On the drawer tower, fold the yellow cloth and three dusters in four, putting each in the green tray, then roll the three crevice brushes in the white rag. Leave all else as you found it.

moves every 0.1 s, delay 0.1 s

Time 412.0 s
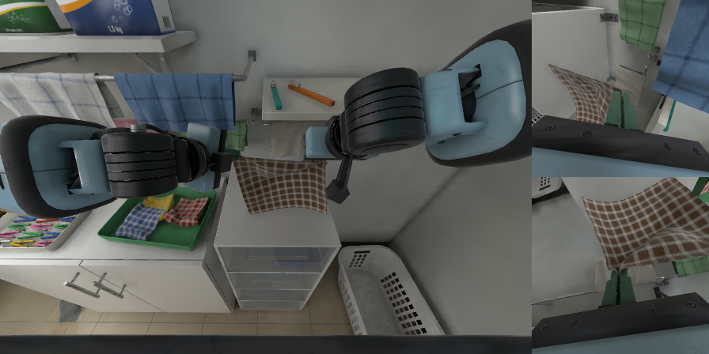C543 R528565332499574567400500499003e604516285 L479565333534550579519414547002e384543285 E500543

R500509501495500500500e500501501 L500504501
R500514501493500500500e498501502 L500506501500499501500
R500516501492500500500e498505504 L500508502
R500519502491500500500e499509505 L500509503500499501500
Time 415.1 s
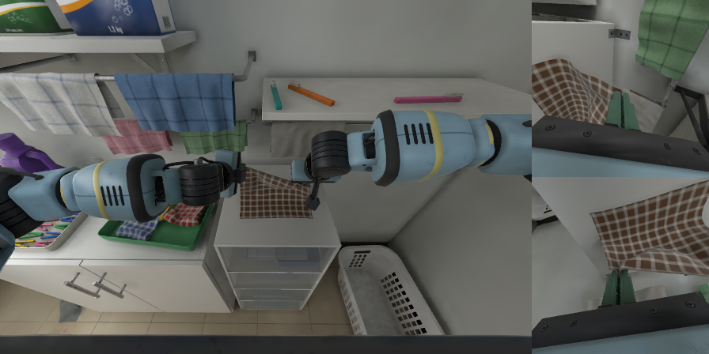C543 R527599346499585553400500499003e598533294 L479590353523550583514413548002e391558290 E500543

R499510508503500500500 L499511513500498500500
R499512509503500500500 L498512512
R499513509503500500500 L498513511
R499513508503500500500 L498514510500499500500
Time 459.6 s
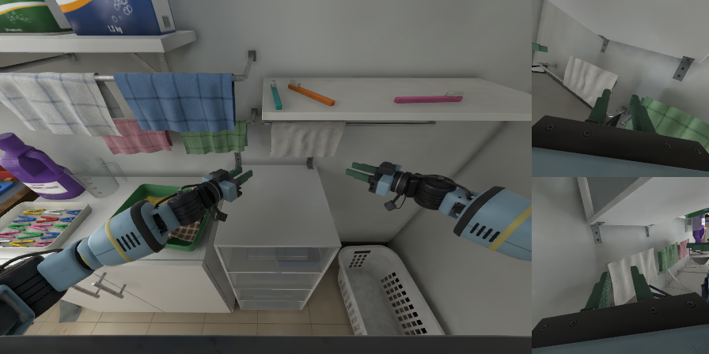C543 R567600366429521568431504427035e632571258 L482599360558516580418514556034e388594271 E500543

R495499517501497503500 L523502526505508504500
R495499517501497503500 L522503526504507504500
R494499516501497503500 L520503525504506504500
R495499513500498502500 L517503520504505503500
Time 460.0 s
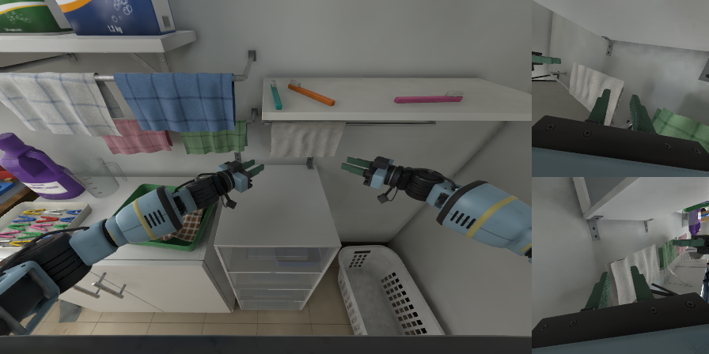C543 R565600373425517564435501424035e627575265 L492601370566515574425505566034e396590281 E500543

R496499510500499502500 L512502514503504502500
R498500505 L506501507
hold
L500500500
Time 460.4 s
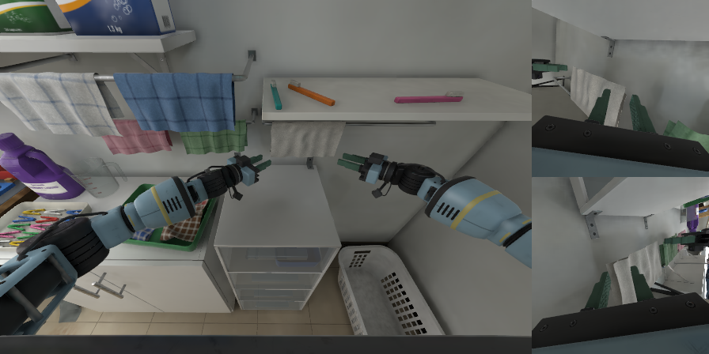C543 R563600377423514563437500423035e623577269 L497602377569514571429500570034e402586286 E500543

hold
R500500501
R499500503 L502500501
R498500505500500500496 L504500503
R497501508 L505501505
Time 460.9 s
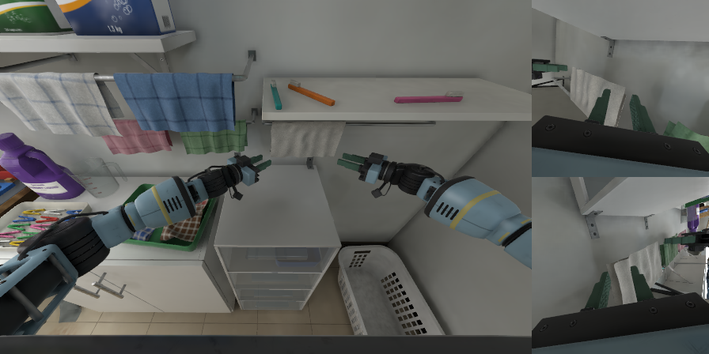C543 R563600378423514563436500423035e623577270 L497602377569514571429500570034e403586287 E500543

R496501510500500500497 L506501506
R494501509 L507501507
R493500508 L508501507
R491500506 L508501506
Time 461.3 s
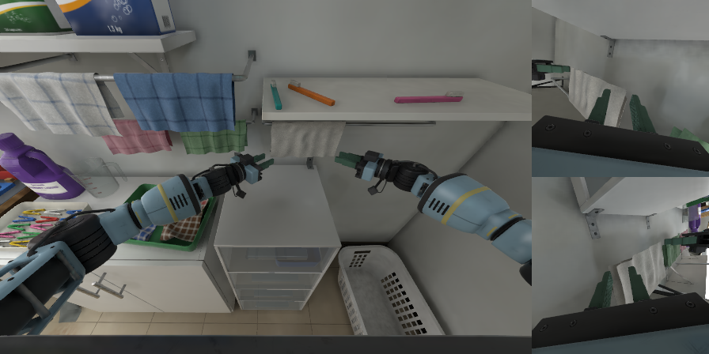C543 R561600381423514563437500423028e620577273 L500602380569514571429500570034e406586288 E500543

R490500505 L507501506
R489500503 L507501505
R489500502 L506501505
R491500501 L506500504
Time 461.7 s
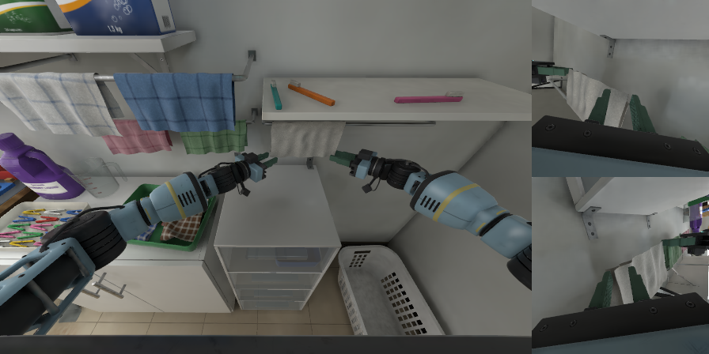C543 R557600383423514563437500423028e618578275 L503603382569514571429500570034e410586290 E500543

R493500501 L504500503
hold
hold
hold
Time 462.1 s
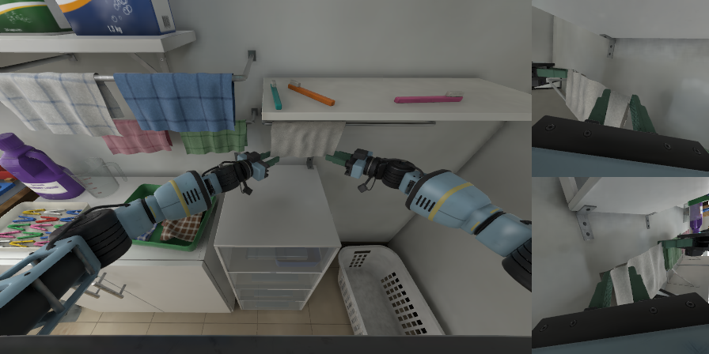C543 R554600384424514563436500423028e617578276 L505603384569514571429500570034e412585291 E500543

R500500500
hold
hold
hold
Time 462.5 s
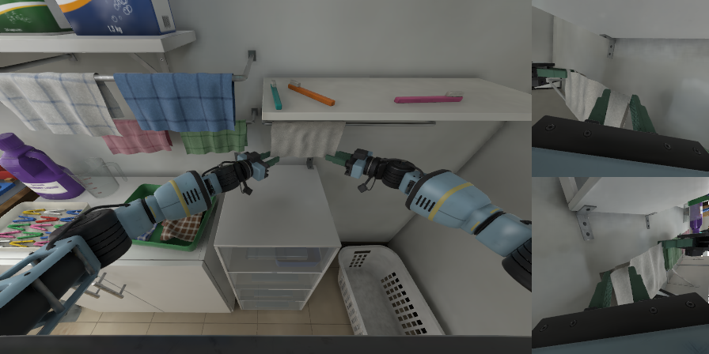C543 R554600384423514563436500423028e617578276 L505603384569514571429500570034e412585291 E500543

hold
hold
R500500500501499500492 L502500500500500500488
R500500500501499500472 L503499501500500500466
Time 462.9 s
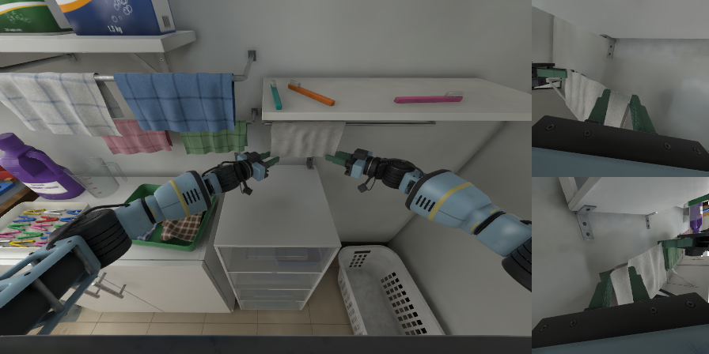C543 R554600384423514563437500423028e617578276 L505603384569514571429500570034e412585291 E500543

R500500500500500500500 L503499501
hold
hold
hold
